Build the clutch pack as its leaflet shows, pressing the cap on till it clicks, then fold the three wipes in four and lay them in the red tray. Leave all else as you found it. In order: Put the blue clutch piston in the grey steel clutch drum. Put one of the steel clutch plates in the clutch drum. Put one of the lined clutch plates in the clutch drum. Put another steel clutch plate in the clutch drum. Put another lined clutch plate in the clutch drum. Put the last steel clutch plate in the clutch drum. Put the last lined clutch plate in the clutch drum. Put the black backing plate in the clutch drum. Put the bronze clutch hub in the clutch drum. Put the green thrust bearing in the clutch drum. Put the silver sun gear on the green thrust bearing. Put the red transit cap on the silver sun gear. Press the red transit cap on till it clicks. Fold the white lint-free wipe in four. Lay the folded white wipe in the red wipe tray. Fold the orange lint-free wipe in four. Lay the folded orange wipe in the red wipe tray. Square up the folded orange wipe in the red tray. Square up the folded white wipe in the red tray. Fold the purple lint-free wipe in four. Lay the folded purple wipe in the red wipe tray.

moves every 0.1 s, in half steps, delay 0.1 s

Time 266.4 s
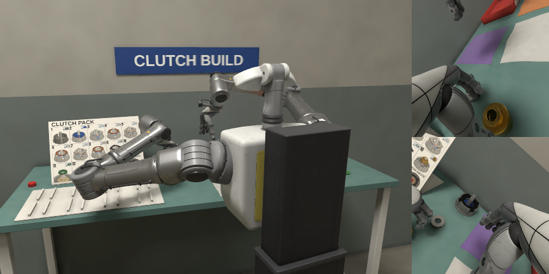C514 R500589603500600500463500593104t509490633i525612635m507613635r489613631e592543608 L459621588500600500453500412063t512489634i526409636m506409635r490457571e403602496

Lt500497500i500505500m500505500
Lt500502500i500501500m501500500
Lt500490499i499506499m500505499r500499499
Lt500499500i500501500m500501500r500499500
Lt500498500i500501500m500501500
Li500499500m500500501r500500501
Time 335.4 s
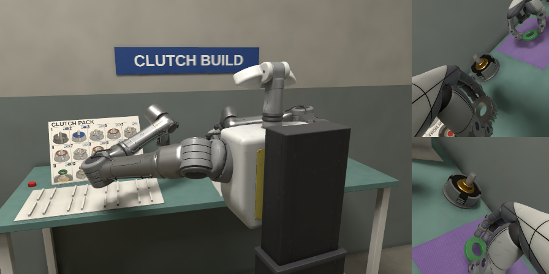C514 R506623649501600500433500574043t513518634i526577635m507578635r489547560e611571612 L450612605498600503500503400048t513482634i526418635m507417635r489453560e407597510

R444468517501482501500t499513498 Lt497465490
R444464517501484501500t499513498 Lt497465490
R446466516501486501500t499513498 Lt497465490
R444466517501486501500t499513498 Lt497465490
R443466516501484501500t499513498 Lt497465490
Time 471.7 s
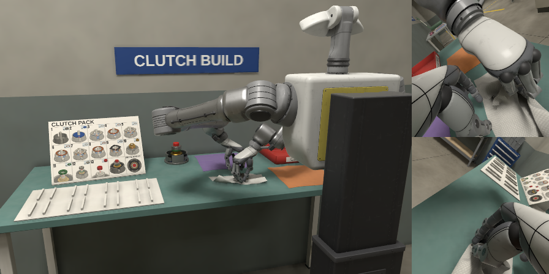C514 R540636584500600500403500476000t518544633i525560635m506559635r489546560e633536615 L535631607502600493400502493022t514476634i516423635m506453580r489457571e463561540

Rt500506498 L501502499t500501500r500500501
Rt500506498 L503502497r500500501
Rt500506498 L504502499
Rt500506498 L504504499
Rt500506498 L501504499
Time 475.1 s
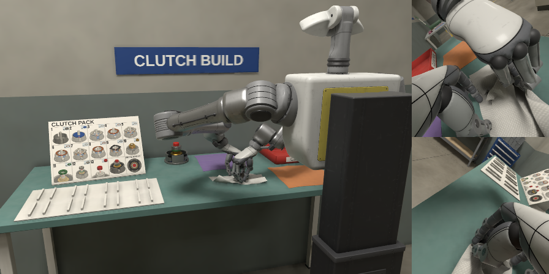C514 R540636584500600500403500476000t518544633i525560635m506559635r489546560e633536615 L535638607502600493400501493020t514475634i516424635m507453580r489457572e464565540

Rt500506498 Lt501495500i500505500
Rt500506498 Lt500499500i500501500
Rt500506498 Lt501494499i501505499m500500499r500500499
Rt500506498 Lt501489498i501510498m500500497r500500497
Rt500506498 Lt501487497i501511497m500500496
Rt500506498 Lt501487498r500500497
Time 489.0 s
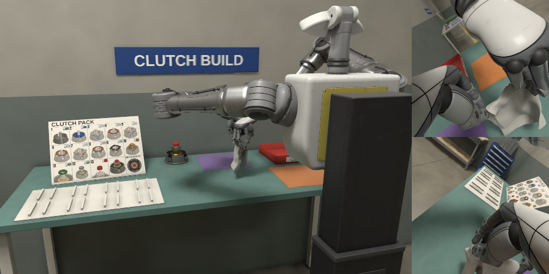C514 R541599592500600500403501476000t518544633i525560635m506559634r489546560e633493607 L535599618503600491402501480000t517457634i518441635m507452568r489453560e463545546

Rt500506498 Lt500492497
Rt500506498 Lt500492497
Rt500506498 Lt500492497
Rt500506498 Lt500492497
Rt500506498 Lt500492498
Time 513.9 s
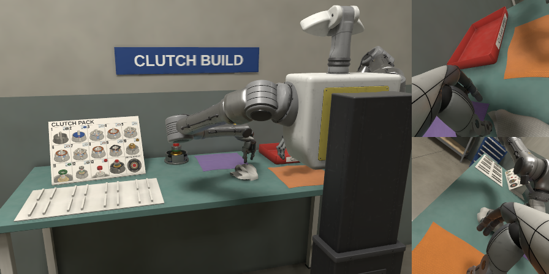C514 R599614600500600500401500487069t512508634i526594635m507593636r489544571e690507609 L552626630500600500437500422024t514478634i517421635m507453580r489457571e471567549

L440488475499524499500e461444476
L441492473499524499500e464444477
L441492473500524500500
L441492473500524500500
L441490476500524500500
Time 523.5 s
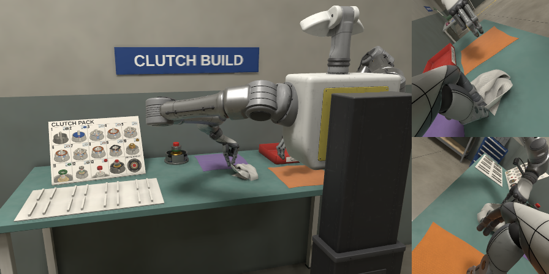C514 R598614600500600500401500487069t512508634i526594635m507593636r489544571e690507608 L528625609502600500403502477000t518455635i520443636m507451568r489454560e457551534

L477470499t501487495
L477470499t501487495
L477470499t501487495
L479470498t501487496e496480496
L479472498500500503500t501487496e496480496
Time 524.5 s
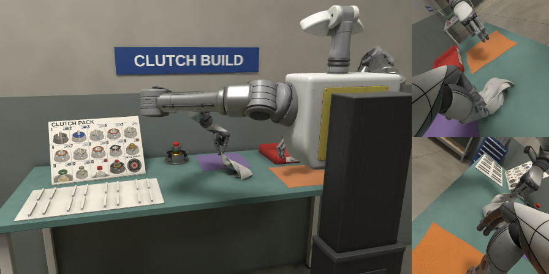C514 R598614600500600500401500487069t512508634i526594635m507593636r489544571e690507609 L517612609500600500403500477000t518455635i520443636m507451568r489454560e454541530

Lt501487496
L501498499t501486496
Lt501487495
Lt501487495
Lt501487495
Lt501487496
Lt501487496
L503498497t501486496
Lt501487495
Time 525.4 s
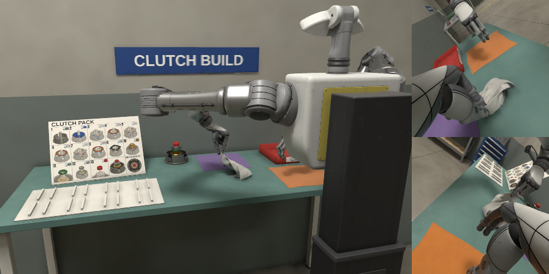C514 R598614600500600500401500487069t512508634i526594635m507593636r489544571e690507609 L516612609500600500403500477000t518455635i520443636m507451568r489454560e454541530

Lt501487495
Lt501487495
Lt501487496
Lt501487496
L503496500500498500500t501486496
L503492500500496500500t501487495
L503484500500494500500t501487495
L503478500500490500500t501487495
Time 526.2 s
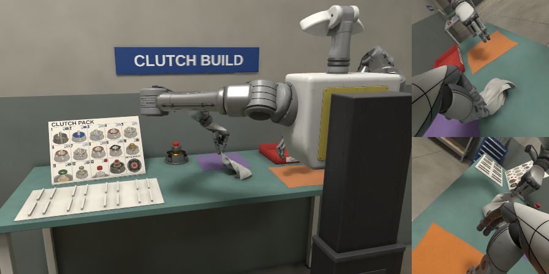C514 R598614600500600500401500487069t512508634i526594635m507593636r489544571e690507609 L516611609501600500403500475000t518454635i520443636m507451568r489454560e454541530

L503470500500484500500t501487496
L504464502500480500500t501487496
R500498500500502500500 L506456503500478500500t502486496
R499498501500504500500 L506454503500478500500t502487495
R497496506500508500500 L504452504501476501500t502487495
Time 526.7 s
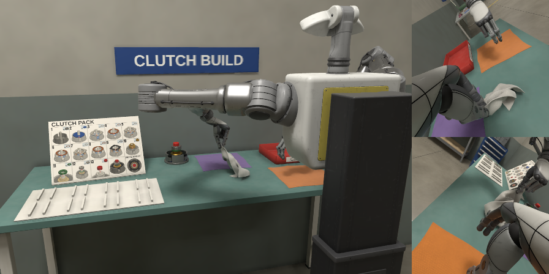C514 R598614600500600500401500488069t512508634i526594635m507593636r489544571e690508609 L517602610500600499409500459000t518455635i520443636m507451568r489454560e452535526

R496494510500512500500 L506452503500476500500t501487495
R491490514500516500500 L506452503501476499500t502487496
R487490518500520500500 L506452503501474499500t502487496e499474493
R484488521501524501500 L506450503500474500500t502486496e501472499
R484486524501528501500 L506452503500476500500t502487496e501476499
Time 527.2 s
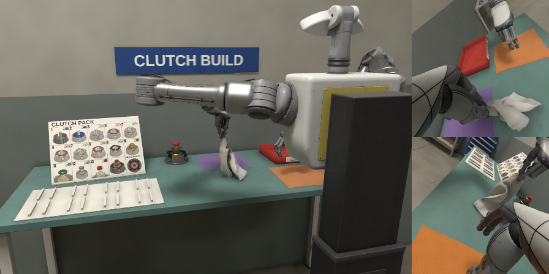C514 R595612604500600500400500502069t512508634i526594635m507593636r489544571e690509609 L518589612501600500421500439000t518455635i520443636m507451568r489454560e451527523

R484488524500528500500 L507452504500476500500t502487495
R484488524500528500500e489504505 L504452504500476500500t502487495
R481486524503528500500e489504505 L504452504501476501500t502487495
R481486524503528500500e489506505 L506452503501476501500t502487496
R484486524501528501500e486506505 L506452503500474500500t502487496
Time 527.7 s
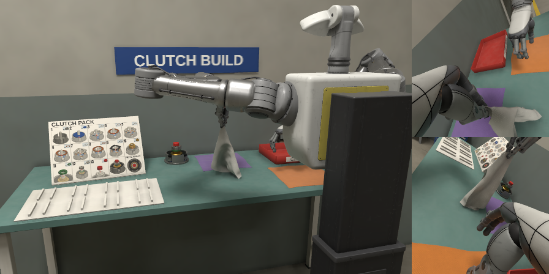C514 R590609611500600500404500528069t512508634i526594635m507593636r489544571e688510610 L519577613500600500436500423000t518455635i520443636m507451568r489454560e452522522

R484486524501528501500e484504507 L503452506500474500500t502486496
R484488524501528501500 L504456507500476500500t502487495
R484488524500528500500 L504460510500476500500t502487495
R482486525501528499500 L501462513500476500500t501487495
R482486525501528499500 L500462514501476501500t502486496
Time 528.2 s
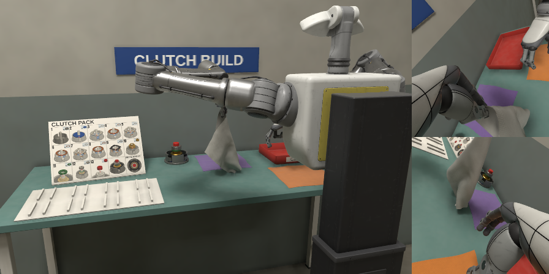C514 R586606618500600499414500552069t512508634i526594635m507593636r489544571e683510611 L519566616501600500456500410000t518455635i520443636m507451568r489454560e453518523

R483486522501528501500 L500464517501476501500t502486496
R484486524501528501500 L501466518500476500500t502486496
R484488524503528500500 L500468520500476500500t502487495
R484488524501528499500e463494508 L498470521501474501500t501487495
R483486522500528500500e460486505 L497472523501474501500t501487495
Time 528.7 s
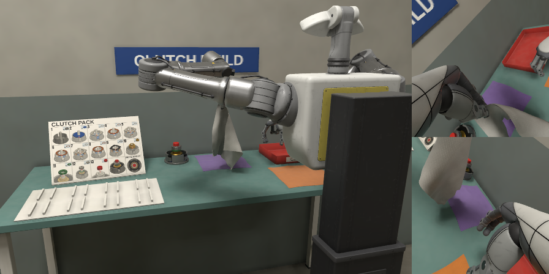C514 R581603625500600500431500572069t512508634i526594635m507593636r489544571e676510613 L518557621501600500477500403000t518455635i520443636m507451568r489454560e455515529

R481486524500528500500e460490505 L497474523500476500500t502487496
R484486524503528500500e463496505 L495474524500476500500t502487496
R484486524503528500500 L495474524501476501500t502487496
R484486524500526500500 L497474525501476501500t502487495
R484486524500526500500 L497476525499476501500t502487495
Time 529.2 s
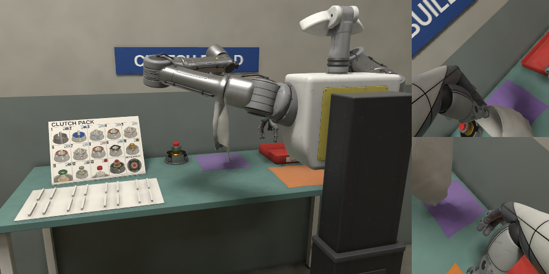C514 R576600632500600500450500587069t512508634i526594635m507593636r489544571e669508614 L517551628501600500498500400000t518455635i520443636m507451568r489454560e458514534

R484486524501526499500 L495476524499476501500t502487495
R487488521501524499500 L498478521501478501500t502486496
R487490515501520501500 L500480517501482501500t502486496
R490490512501516501500 L500484511501486501500t502486496
R496494507501512499500e477494499 L500488508501490501500t502487495
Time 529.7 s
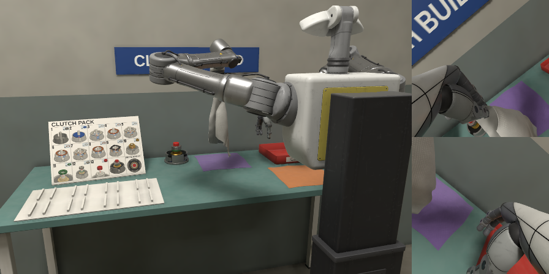C514 R572597638500600500470500596069t512508634i526594635m507593636r489544571e660506614 L515546634501600500518500402000t518455635i520443636m507451568r489454560e462511541

R498496504501508499500 L501492504501494501500t501487495
L501494501t501487495
R501498499 L503496500500498500500t502487495
Lt502486496
Lt502486496
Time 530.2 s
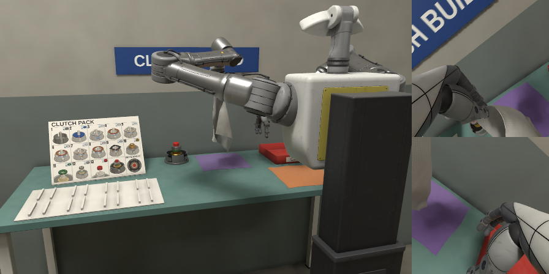C514 R570597639500600500476500597069t512508634i526594635m507593636r489544571e657505614 L515544636500600500524500403000t518455635i520443636m507451568r489454560e463511543

L503498497t502486495
Lt502487495
Lt501487495
Lt502487495
Lt502486496
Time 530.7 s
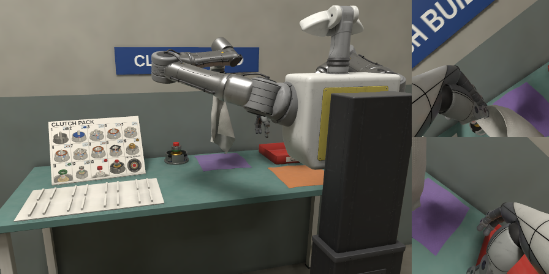C514 R570597639500600500476500597069t512508634i526594635m507593636r489544571e657505614 L515544636500600500524500403000t518455635i520443636m507451568r489454560e463511543

Lt502486496
Lt502486495
Lt502487495
Lt501487495
Lt502487495
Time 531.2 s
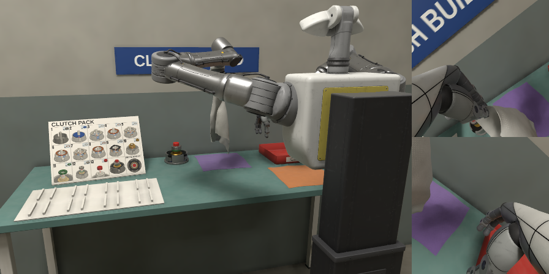C514 R570597639500600500476500597069t512508634i526594635m507593636r489544571e657505614 L515544636500600500524500403000t518455635i520443636m507451568r489454560e463511543

Lt502486496
Lt502486496
Lt502486495
Lt502487495
Lt501487495
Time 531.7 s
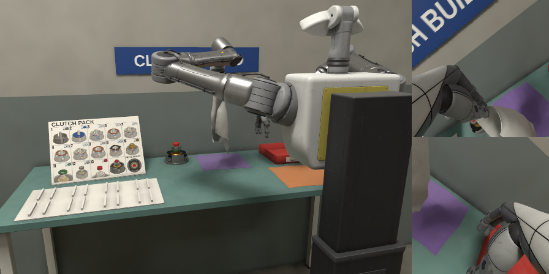C514 R570597639500600500476500597069t512508634i526594635m507593636r489544571e657505614 L515544636500600500524500403000t518455635i520443636m507451568r489454560e463511543

Lt502486495
Lt502486496
Lt502486496
Lt502486495
Lt502487495
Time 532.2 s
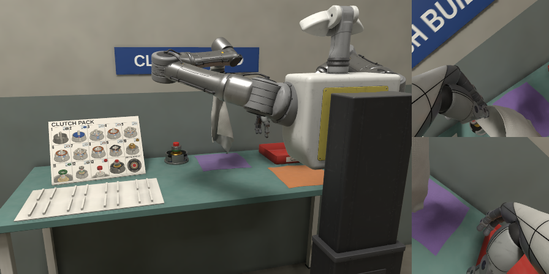C514 R570597639500600500476500597069t512508634i526594635m507593636r489544571e657505614 L515544636500600500524500403000t518455635i520443636m507451568r489454560e463511543

Lt501487495
Lt502487495
Lt502486496
Lt502486496
Lt502486495
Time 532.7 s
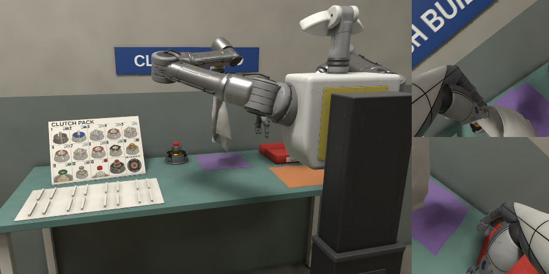C514 R570597639500600500476500597069t512508634i526594635m507593636r489544571e657505614 L515544636500600500524500403000t518455635i520443636m507451568r489454560e463511543

Lt502487495
Lt501487495
Lt502487495
Lt502486496
Lt502486496
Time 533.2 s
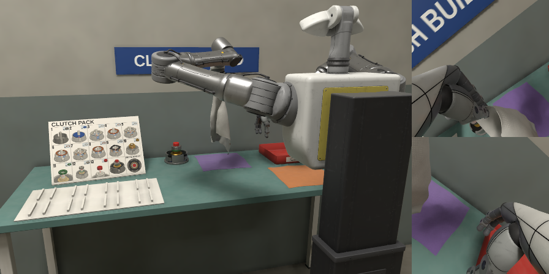C514 R570597639500600500476500597069t512508634i526594635m507593636r489544571e657505614 L515544636500600500524500403000t517455635i520443636m507451568r489454560e463511543

Lt502486495
Lt502487495
Lt501487495
Lt502486495
Lt502486496
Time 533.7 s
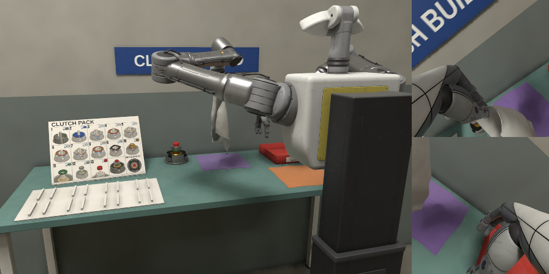C514 R570597639500600500476500597069t512508634i526594635m507593636r489544571e657505614 L515544636500600500524500403000t518455635i520443636m507451568r489454560e463511543

Lt502486496
Lt502486495
Lt502487495
Lt501487495
Lt502487495
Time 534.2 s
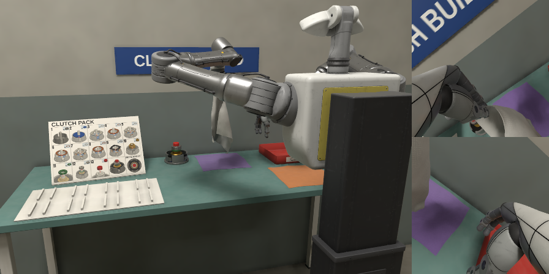C514 R570597639500600500476500597069t512508634i526594635m507593636r489544571e657505614 L515544636500600500524500403000t518455635i520443636m507451568r489454560e463511543

Lt502486495
Lt502486496
Lt502486496
Lt502486495
Lt502487495
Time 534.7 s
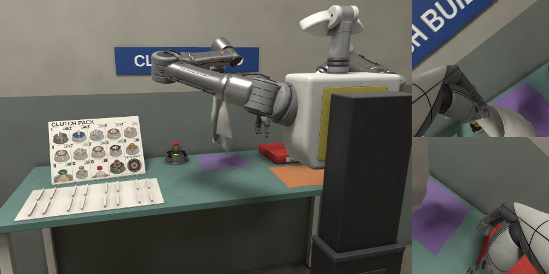C514 R570597639500600500476500597069t512508634i526594635m507593636r489544571e657505614 L515544636500600500524500403000t518455635i520443636m507451568r489454560e463511543

Lt501487495
Lt502486495
Lt502486496
Lt502486496
Lt502486495
